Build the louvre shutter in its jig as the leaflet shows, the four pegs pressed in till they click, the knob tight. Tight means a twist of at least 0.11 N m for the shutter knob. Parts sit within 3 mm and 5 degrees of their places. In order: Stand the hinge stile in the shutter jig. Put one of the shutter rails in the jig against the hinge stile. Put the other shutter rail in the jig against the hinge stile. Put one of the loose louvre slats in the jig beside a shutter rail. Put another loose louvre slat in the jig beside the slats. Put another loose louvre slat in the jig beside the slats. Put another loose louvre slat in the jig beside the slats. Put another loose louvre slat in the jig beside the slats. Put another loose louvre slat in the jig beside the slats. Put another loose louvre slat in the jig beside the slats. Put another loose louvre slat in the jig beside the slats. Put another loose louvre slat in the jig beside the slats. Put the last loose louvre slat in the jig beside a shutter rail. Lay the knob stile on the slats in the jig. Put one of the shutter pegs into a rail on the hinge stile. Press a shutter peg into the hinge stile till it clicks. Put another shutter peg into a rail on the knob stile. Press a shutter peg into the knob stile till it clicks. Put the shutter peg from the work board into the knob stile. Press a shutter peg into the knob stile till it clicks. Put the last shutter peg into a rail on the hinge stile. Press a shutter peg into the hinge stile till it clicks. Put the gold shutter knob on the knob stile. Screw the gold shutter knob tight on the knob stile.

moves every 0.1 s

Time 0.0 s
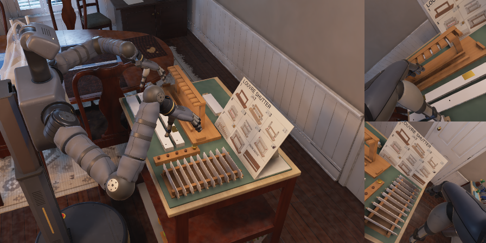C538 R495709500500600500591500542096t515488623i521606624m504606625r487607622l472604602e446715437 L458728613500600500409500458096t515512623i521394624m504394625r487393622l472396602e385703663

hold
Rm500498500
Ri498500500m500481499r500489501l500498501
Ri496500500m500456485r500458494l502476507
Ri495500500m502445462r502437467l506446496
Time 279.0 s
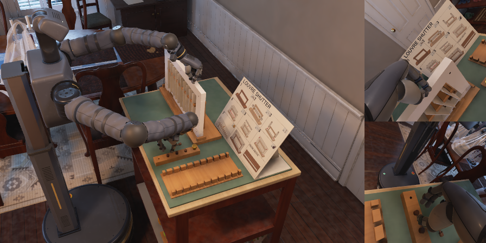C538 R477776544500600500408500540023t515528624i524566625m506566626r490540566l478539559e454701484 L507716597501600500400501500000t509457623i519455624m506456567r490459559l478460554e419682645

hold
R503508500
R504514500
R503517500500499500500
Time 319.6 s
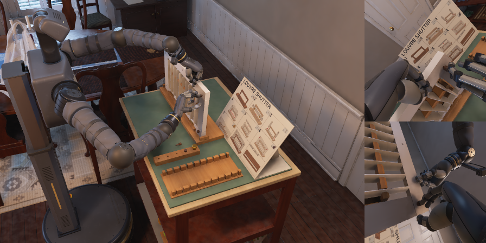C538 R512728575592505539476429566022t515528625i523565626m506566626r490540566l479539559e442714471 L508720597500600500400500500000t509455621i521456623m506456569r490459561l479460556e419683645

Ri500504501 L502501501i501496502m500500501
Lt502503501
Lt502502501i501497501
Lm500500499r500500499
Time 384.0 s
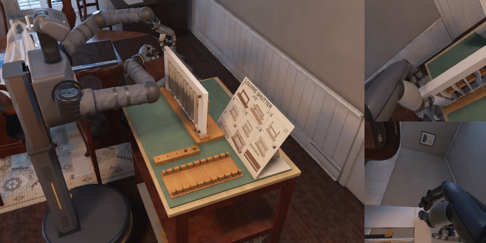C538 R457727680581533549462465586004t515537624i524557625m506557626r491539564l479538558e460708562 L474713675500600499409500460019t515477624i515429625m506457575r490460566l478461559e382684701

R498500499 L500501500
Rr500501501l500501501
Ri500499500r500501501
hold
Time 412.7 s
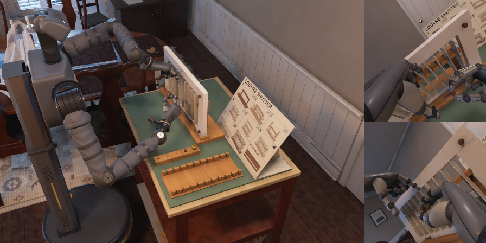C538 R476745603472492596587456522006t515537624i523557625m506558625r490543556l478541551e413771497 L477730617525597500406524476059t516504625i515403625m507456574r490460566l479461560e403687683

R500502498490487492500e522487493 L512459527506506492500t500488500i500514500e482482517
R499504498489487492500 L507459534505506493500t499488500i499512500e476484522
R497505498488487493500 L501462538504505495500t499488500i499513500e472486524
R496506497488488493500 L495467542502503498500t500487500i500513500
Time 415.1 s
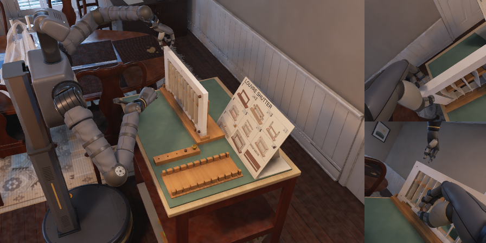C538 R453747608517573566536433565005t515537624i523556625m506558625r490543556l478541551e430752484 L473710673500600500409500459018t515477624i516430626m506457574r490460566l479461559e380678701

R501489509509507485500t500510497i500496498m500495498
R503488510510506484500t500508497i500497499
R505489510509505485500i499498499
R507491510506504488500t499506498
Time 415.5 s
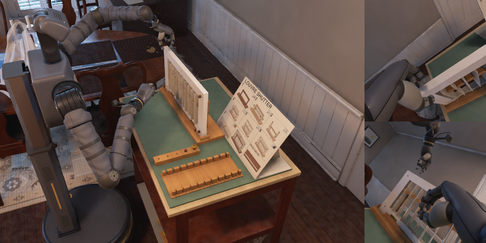C538 R455742613537557573524418552005t515537624i523556624m506558625r490543556l478541551e419765491 L473710673500600500409500459018t515477624i516430626m506457574r490460566l479461559e380678701

R509492513503503490500m501496498
R510496524499501488500i500498500
R510498536496498485500
R509495544494497484500
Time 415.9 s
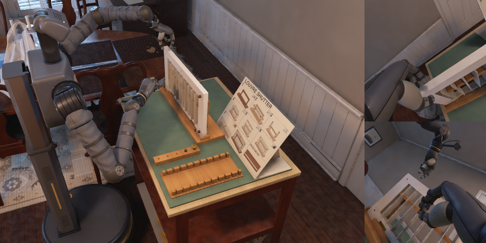C538 R460740625548551572508416554006t514537624i523556625m507559625r490543556l478541551e423768502 L473710673500600500409500459018t515477624i516430626m506457574r490460566l479461559e380678701

R508490546493497484500t500508497m499495498
R505485544492497485500t501510497i499497499m499494498
R502482541491499485500t501511496
R500481538490500485500i499497498m500493497
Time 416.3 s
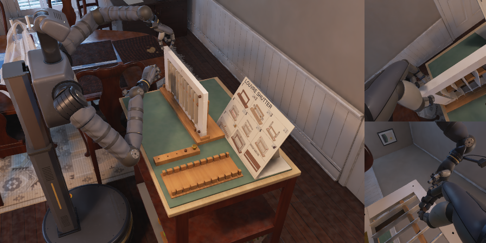C538 R461733644557547567488424564005t515537624i523556625m506559625r490543556l478541551e437763521 L473710673500600500409500459018t515477624i516430626m506457574r490460566l479461559e380678701

R498480535490501485500t501510497
R496480533491502485500
R494481531492503485500e516479537
R493484529492504485500e515478533
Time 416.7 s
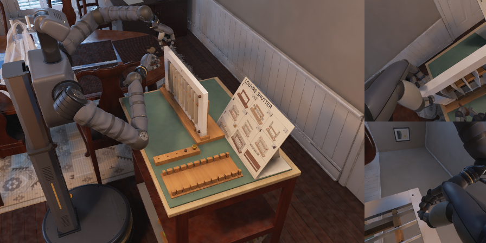C538 R460725657570540559474437574005t515537624i523556624m507559625r490543556l478541551e446755538 L473710673500600500409500459018t515477624i516430626m506457574r490460566l479461559e380678701

R493487527493504484500t500509497i499497499m499494497e509482532
R492492526495504484500t500506498i500498500m500495498e501490531
R492496525496505484500
R494502525497505484500
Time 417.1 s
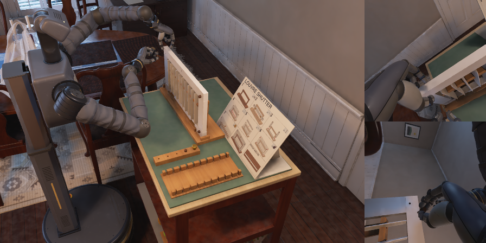C538 R457721668582526551466451580005t515537624i523556624m507558625r490543556l478541551e447749551 L473710673500600500409500459018t515477624i516430626m506457574r490460566l479461559e380678701

R496506525498504483500
R499512524499504483500
R502515523499503483500
R505513518498502486500
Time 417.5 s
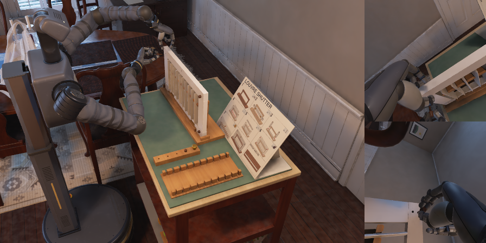C538 R458726679589505546460462583005t515537624i524556624m507558625r490543556l478541551e441752560 L473710673500600500409500459018t515477624i516430626m506457574r490460566l479461559e380678701

R507509512498501490500e501495506
R506504505499500494500e505493502
R503501501500500498500e503496500
hold
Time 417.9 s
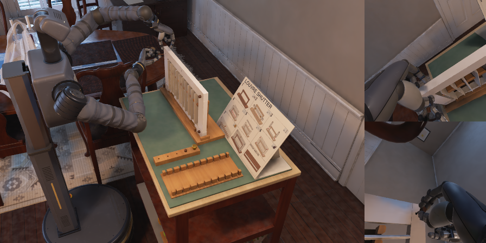C538 R460727681589499545458466584005t515537624i524556624m507558625r490543556l478541551e441750561 L473710673500600500409500459018t515477624i516430626m506457574r490460566l479461559e380678701

hold
L499508501
L499515501
L501517501
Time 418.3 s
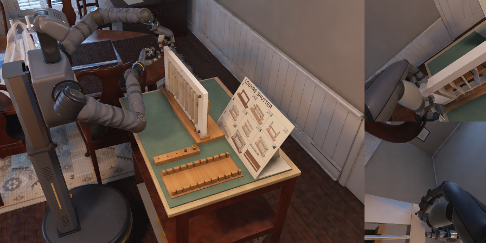C538 R460727681589500545458466584005t515537624i524556624m507558625r490543556l478541551e441750562 L473714674500600500409500460018t515477624i516430626m506457574r490460566l479461559e379680701

Rt501507498i499499499m499495498 L503515502
L504515502
L503519501i499498500
L503520501
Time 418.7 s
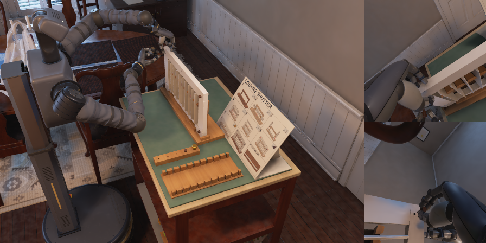C538 R459726680589499545458466584005t516537624i523557624m506558625r490543556l478541551e441750561 L474716674503600501409503459017t515477624i515433624m506457574r490460566l479461559e380682702

Li499495501
hold
Li500493503
L500518501i500492503
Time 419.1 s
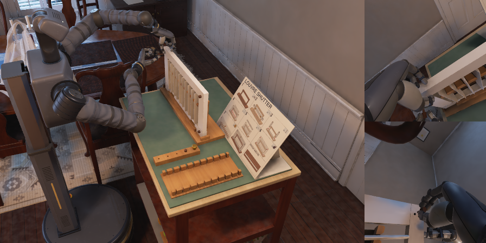C538 R459727680589499545458466584005t516537624i523557624m506558625r490543556l478541551e441750561 L474716674504600501409504459016t515477624i515434624m506457574r490460566l479461559e380682702

Li500491503
R504502502 Li499491503
R506502503 Li499491503
Li499492502
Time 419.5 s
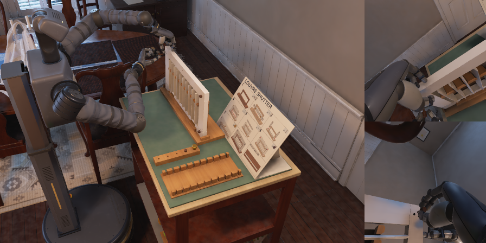C538 R460727681589499545458465584005t516537624i523557624m506558625r490543556l478541551e441750562 L474716674504600501409505459020t515477624i514427626m506457575r490460566l479461559e380682702

hold
hold
Li501498501
Li501499501
R506502503
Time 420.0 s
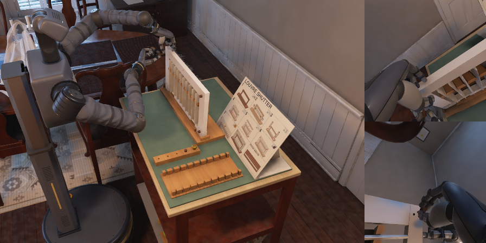C538 R459727681589499545458466584005t516537624i523557624m506558625r490543556l478541551e441750562 L474716674505600501409505460020t515477624i514426626m506457575r490460566l479461559e380682702

R508501504500500501500 Li501500500
R509501504499500502500 Li501501500
R509500504
R510500503 Li501502500
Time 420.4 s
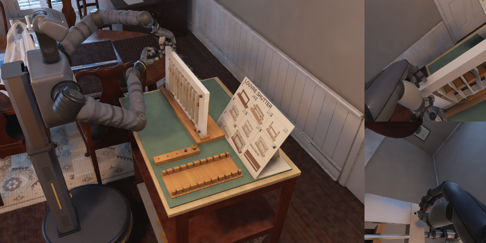C538 R462726682589501545458466584005t516537624i523557624m506558625r490543556l478541551e442749562 L474716674505600501409505459020t515477624i515427626m506457575r490460566l479461559e380682702

R509502504
R508503504
R507502504e506493501 Li501500501
R507502503e508490500 Le502501499
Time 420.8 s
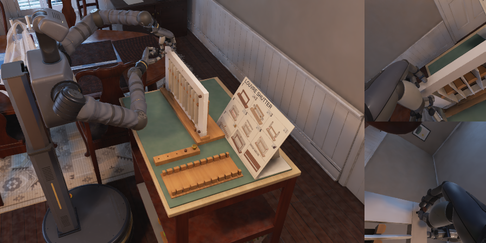C538 R464726683589501545458466584005t516537624i523557624m506558625r490543556l478541551e443747563 L474716674505600501409505459019t515477624i515428625m506457575r490460566l479461559e380682702

R508502503e507491500 Li500501501
R507503503t499508498i500498500m500494498e504494500
Rt499510497i500497499m500494497e502497500 Li500503501
Li501504501
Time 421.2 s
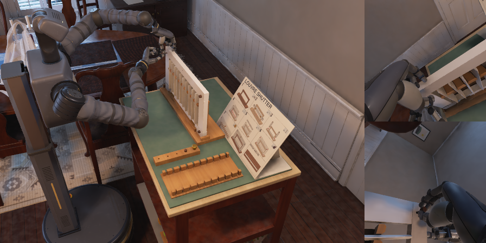C538 R464726683589501545458465584005t515537624i523556624m506558625r490543556l478541551e445745563 L474716674505600501409505460020t515477624i515427626m506457574r490460566l479461559e379681702

Li501505500
Li501505500
R505503502 Li501506500
R503503501 Li501506500
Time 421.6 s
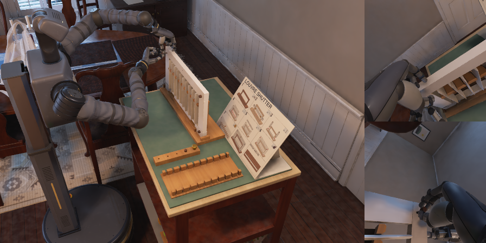C538 R464726683589501545458465584005t515537624i524556624m506558624r490543556l478541551e445745563 L474716674505600502409505460020t515477624i515428626m506457574r490460566l479461559e379681702

R501503500
R500504500 Li501506499
hold
Rt499507498i499499500m500495498
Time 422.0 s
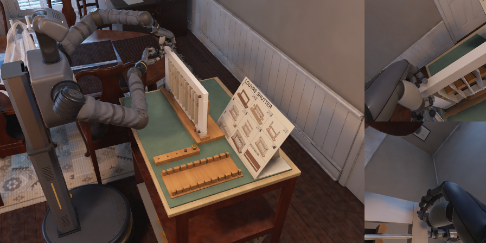C538 R463727682589501545458465584005t515537624i524556624m506558624r490543556l478541551e445745562 L474716674505600501409505459017t515477624i515433625m506457574r490460566l479461559e379681702

Rt499508497i499498500
R504502502t500510497m500494498 Li500501501
Ri499497499 Li500500501
R505502502
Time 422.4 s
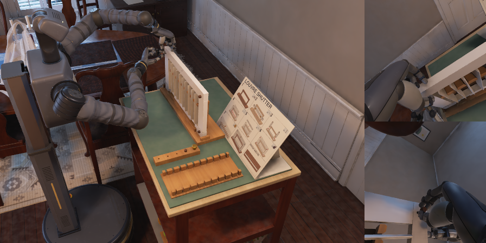C538 R463727682589501545458465584005t515537624i523557625m506558625r490543556l478541551e445745562 L474716674504600501409505459017t515477624i515433625m506457574r490460566l479461559e379681702

R507502503 Li500499501
R509502504 Li500499501
R509502504 L501519502i500499501
R509503503
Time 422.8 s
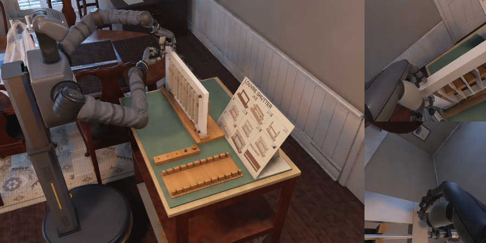C538 R465727683589501545458466584005t515537624i523557624m506558625r490543556l478541551e445745562 L475716674505600501409505460019t515477624i515428625m506457575r490460566l479461559e380681702

R508503503
R508502503 L501519502i500503501
R508502503
L501520503
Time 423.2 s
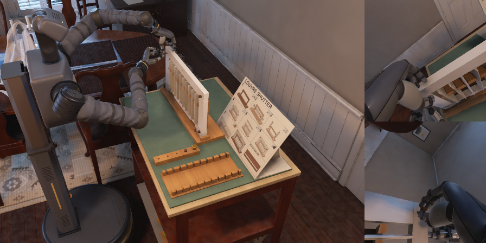C538 R465727683589501545458465584005t515537624i523556624m506558625r490543556l478541551e445745562 L475716674505600501409505460019t515477624i514428626m506457574r490460566l479461559e380681702

Li501504500
hold
R505503502 Li501504499
R502503500
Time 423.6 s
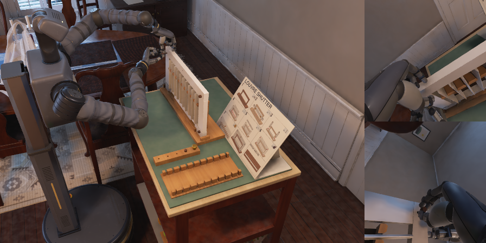C538 R465727683589501545458465584005t515537624i523557624m506558625r490543556l478541551e445745562 L475716674505600501409505460019t515477624i515429626m506457574r490460566l479461559e380681702

R498502499 Li501504499
R495502499
R495502500t499508498i500498500m500495498
Rt499506498i500499500 Li499495503
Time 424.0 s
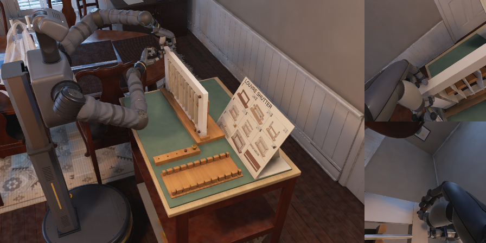C538 R462727682589501545458466584005t515537624i523557625m506558625r490543556l478541551e444746562 L475716674504600501409504459015t515477624i516437623m506457574r490460566l479461559e380681702

R502502501 Li499494503
Li499492503
Li499490503
Li499489503
Li499488503
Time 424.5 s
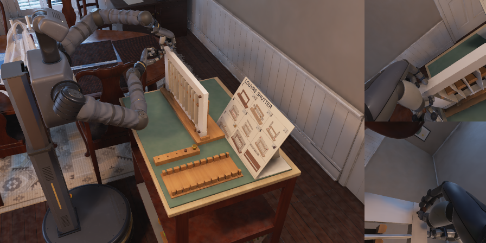C538 R462727681589501545458466584006t515537624i523557625m506558625r490543556l478541551e444746562 L475716674504600501409504459016t515477624i516435624m506457574r490460566l479461559e380681702

Li499488503
R503503503 L501519502i499488503
Li499491502
hold
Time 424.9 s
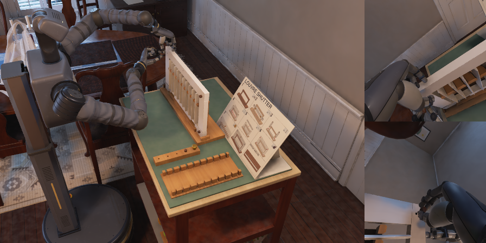C538 R462727681589501545458465584006t515537624i523557625m506558625r490543556l478541551e444746562 L475716674505600501409505460020t515477624i515428626m506457575r490460566l479461559e380681702

hold
Li500495500
R504502502 Li500496500
R507501503499500501500
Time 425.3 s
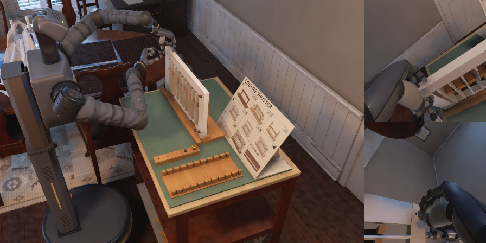C538 R462727681589501545458466584006t515537624i523557625m506558625r490543556l478541551e444746562 L475716674505600501409505460020t515477624i515428625m506457575r490460566l479461559e380681702

R509501504499501501500
R508501504 Li500497501
R506502503
Li500498501
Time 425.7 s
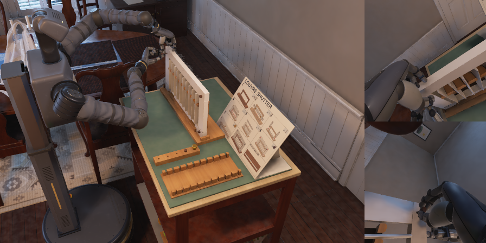C538 R464727682590502544459466585006t515537624i523557625m506558625r490543556l478541551e445745563 L475716674505600501409505460020t515477624i515428625m506457575r490460566l479461559e380681702

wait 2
R504502503 Li500499501
hold
R504502503
R505502503 Li499499501
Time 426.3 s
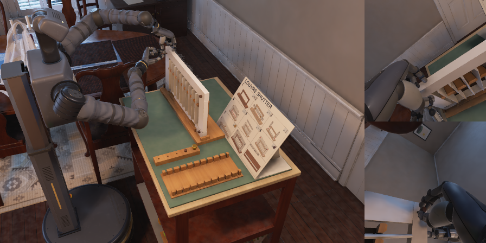C538 R464727682590502544459466585006t515537624i523557625m506558625r490543556l478541551e445745563 L475716674505600501409505460019t515477624i515428625m506457575r490460566l479461559e380681702

R505502503
R505502503 Li500500501
R506502504 Li500500501
R506503504
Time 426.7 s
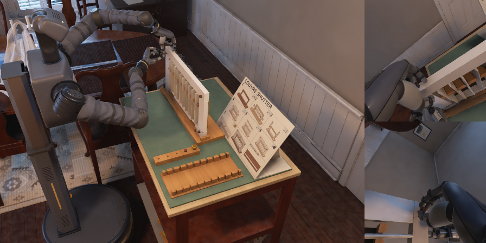C538 R466727683590502544459466585006t515537624i523557625m506558625r490543556l478541551e445745563 L475716674505600501409505460019t515477624i515429626m506457574r490460566l479461559e380681702

hold
hold
Li500501501
hold
Li501501500
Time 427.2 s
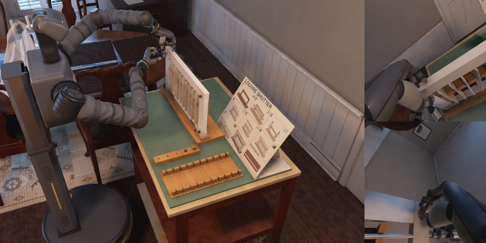C538 R466727683590502544459466585006t515537624i523557625m506558625r490543556l478541551e445745563 L475716674505600501409505460019t515477624i515429626m506457574r490460566l479461559e380681702

hold
hold
R504502502
R504502502 Li500501501
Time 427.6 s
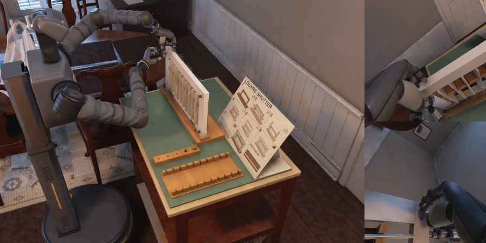C538 R466727683590502544459466585006t515537624i523557625m506558625r490543556l478541551e445745563 L475716674505600501409505460019t515477624i515429625m506457575r490460566l479461559e380681702

hold
Li500502501
hold
Rt500511496i499496498m499494497
Rt500513496i499495498m499493497 Li500502500
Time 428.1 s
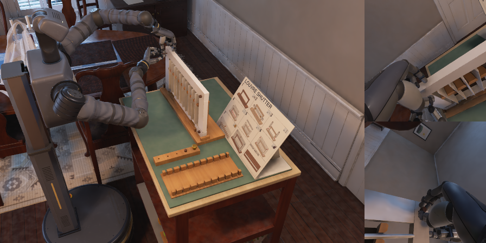C538 R466727683590502544459466585005t515537624i523557624m506558625r490543556l478541551e445745563 L475716674505600501409505460019t515477624i515429626m506457574r490460566l479461559e380681702

R505503503m499492497
R507503504
R508502505t501514495i499494498m500492497e503496501 Li501503500
R510502505t501516494i499493497m500491496e505492501
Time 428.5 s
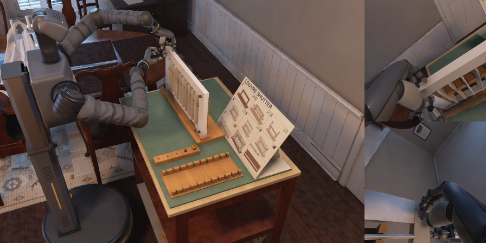C538 R467727684590501544459466585004t515537624i523556624m506558625r490543556l478541551e445744563 L475716674505600501409505460019t515477624i515429626m506457574r490460566l479461559e380681702

R511503505t501518493i499492497e506491501
R509503505t501519493m500490495e505491501
R509503504e504494501
Re502496501 Li501504500
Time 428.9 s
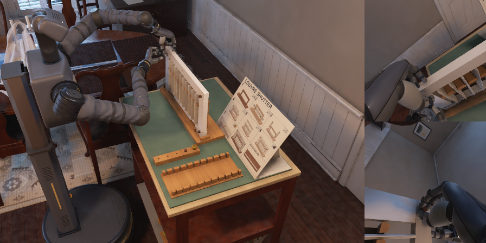C538 R468727684590501544459466584003t515538624i524555624m506557625r490543556l478541551e447741564 L475716674505600501409505459020t515477624i515428626m506457575r490460566l479461559e380681702

R506503503 Li501505500
R503503502
R502503502 Li501505500
hold
hold
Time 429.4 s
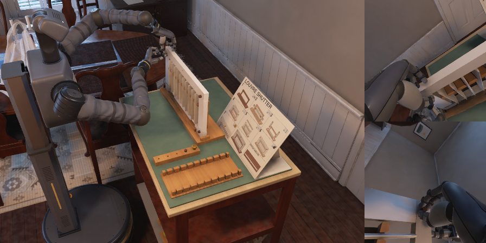C538 R468727684590502544459466585003t515538624i524555624m506557625r490543556l478541551e447741563 L475716674505600501409505459019t515477624i515430625m506457574r490460566l479461559e380681702

Li500504500
hold
Rt500509497i499497499m500495498
Rt500499500i500499500m500499500
Rt500498500i500501500m500501500
Rt500498500i500503500m500503500
Rt500497500i500504500m500504500 Li501503500
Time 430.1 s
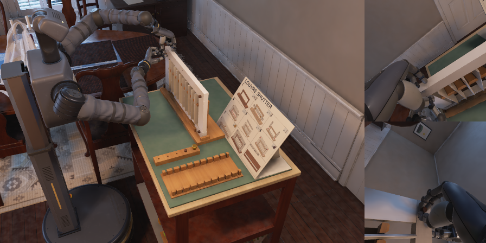C538 R468727684590502544459466585008t515535624i524557624m506559625r490543556l478541551e447741564 L475716674505600501409505460018t515477624i515431625m506457574r490460566l479461559e380681702

R504502502t500493500i500508500m500507500r500499502l500499501
Rt500491500i500506501r500496503l501497503 Li501502501
Rt500490500i500505501m500503500r500499505l501498505
Rt500491501r500499504 Li500501501
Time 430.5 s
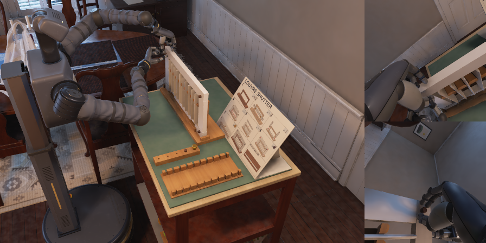C538 R468727684590502544459466585020t515530623i524564625m506566625r490540559l479539554e447741564 L475716674505600501409505459018t515477624i516432625m506457574r490460566l479461559e380681702

Rt499493501r500501505 Li500500501
R502502501i500501500r500499505l500501503
R497501499 Li500499501
R493500497r500500502l500500502
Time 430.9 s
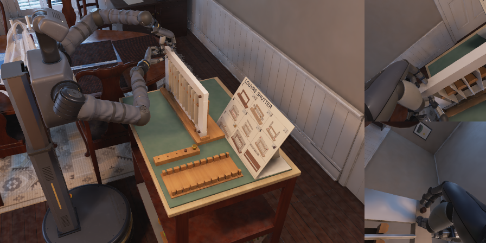C538 R467727684590502544459466585026t515524624i524565625m506566625r490540565l478540558e447741563 L475716674504600501409505459016t515477624i516434625m506457574r490460566l479461559e380681702

R492501496t500502500r500500501l500500501 Li500495501
R496501493t500504500l500500501 Li499493502
R502501490 Li499492502
R508501491 Li499491502
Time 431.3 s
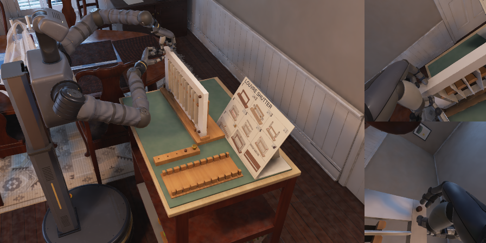C538 R464726680590502544459466585024t515527624i524566625m506566625r490540566l478540559e448742560 L475716674504600501409504459016t515477624i516435624m506457574r490460566l479461559e380681702

R511501496t500501500l501499501 Li499490502
R511502500 Li499490502
R510502503
R509502504 L500519502
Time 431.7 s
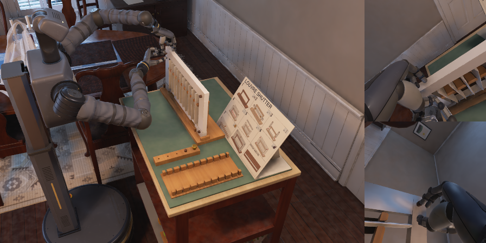C538 R467726678590502544459466585023t515527624i524565625m506566625r490540566l479539560e449742558 L475716674504600501409504460020t515477624i515428625m506457575r490460566l479461559e380681702

R509502505 L498519502
R510503504
Li500500501
Ri500502501 Li501502501
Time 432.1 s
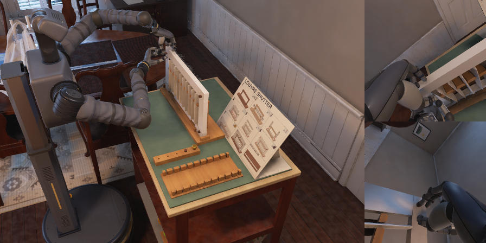C538 R467726679589502545458466584022t515527624i524564625m506566625r490540566l479539560e449742559 L474716674505600501409505460021t515477624i514424626m506457575r490460566l479461559e379681702

Li501503501
Ri500503501 Li501504500
R510503502 L501520503i500505500
R512503501 Li500506500
R513503500i500503502 L500520502i501507500
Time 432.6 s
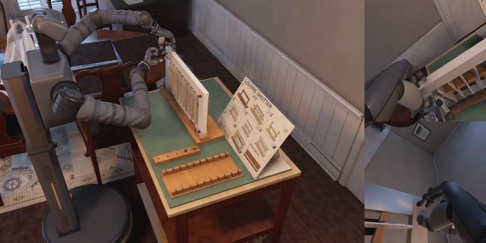C538 R467726679589502545458466584023t515527624i524565625m506566625r490540566l479539560e449742558 L474716673505600502409505460021t515477624i514424626m506457574r490460566l479461559e379681702

R515502501 L499520502i501508499
R517503502i500502501 Li501510499
R518503503e503495500 L500520503i501512498
R517502502 L499519502i502513498
